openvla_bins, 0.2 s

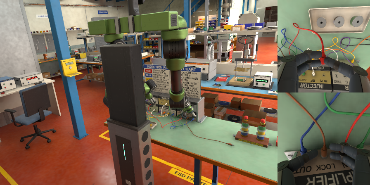R 433 230 1688, 14 80 58, -86 -19 47, 25, tips 0 -21 129, 12 21 131, -12 21 130. L 102 114 1676, 27 82 50, -75 -15 65, 4, tips 0 9 127, 12 -12 131, -12 -12 132. Base. Camera 838, -9 -94 -33

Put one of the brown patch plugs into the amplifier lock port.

127 123 125 128 128 128 59 128 128 128 128 127 128 128 128 128 128 128 128 128 128 128 0 128 128 128 128 128 128 128 128 128 128 128 128
